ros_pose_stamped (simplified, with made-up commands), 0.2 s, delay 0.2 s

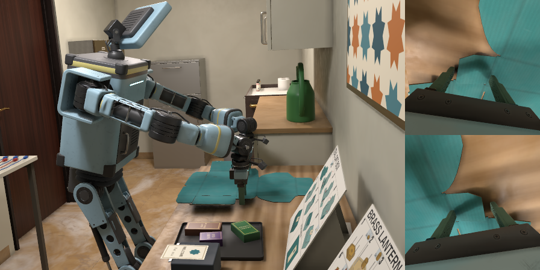R 563 -159 19, 1 6 -100, 1 -100 -6, 80. L 557 180 20, -1 -7 -100, 1 -100 7, 80. Base. Camera 725 -1728 612, -19 96 -21, 98 18 -6
right_pose: {position: {x: 0.5632, y: -0.1590, z: 0.0193}, orientation: {x: -1.000, y: -0.007, z: -0.003, w: 0.028}}
right_gripper: {position: 0.0795}
left_pose: {position: {x: 0.5568, y: 0.1801, z: 0.0204}, orientation: {x: 0.999, y: 0.006, z: -0.003, w: 0.033}}
left_gripper: {position: 0.0799}
base: {forward: 0.0000, left: 0.0000, turn_left: 0.000}

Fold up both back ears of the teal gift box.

right_pose: {position: {x: 0.5610, y: -0.1505, z: 0.0181}, orientation: {x: -1.000, y: -0.007, z: -0.002, w: 0.028}}
left_pose: {position: {x: 0.5569, y: 0.1771, z: 0.0188}, orientation: {x: 0.999, y: 0.006, z: -0.003, w: 0.033}}
base: {forward: -0.0001, left: -0.0002, turn_left: 0.000}
